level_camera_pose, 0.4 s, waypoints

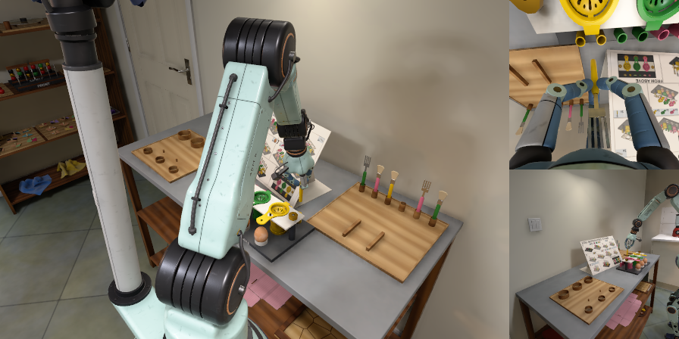R 135 624 852, 18 95 24, -18 -21 96, 8, tips 0 -10 146, 11 6 146, -10 6 146. Base. Camera 1596, -1 55 83, 100 2 0
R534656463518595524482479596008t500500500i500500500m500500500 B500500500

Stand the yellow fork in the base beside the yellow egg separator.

R526657463517596524483479596000t500506497i490494495m508496496
